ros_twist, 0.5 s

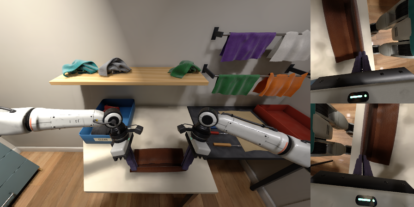R 356 -136 62, -27 22 -94, 96 -1 -28, 4. L 353 95 63, -27 -22 -94, -96 0 28, 3. Base. Head 0 38. Camera 156 0 576, 79 0 -61, 0 -100 0

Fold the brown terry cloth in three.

right_twist: {linear: {x: 0.080, y: -0.001, z: 0.001}, angular: {x: 0.02, y: 0.43, z: -0.01}}
right_gripper: {position: 0.004}
left_twist: {linear: {x: 0.080, y: 0.000, z: -0.001}, angular: {x: 0.00, y: 0.43, z: 0.00}}
left_gripper: {position: 0.004}
cmd_vel: {linear: {x: 0.000, y: 0.000}, angular: {z: 0.000}}
head: {pan: 0.00, tilt: 0.00}
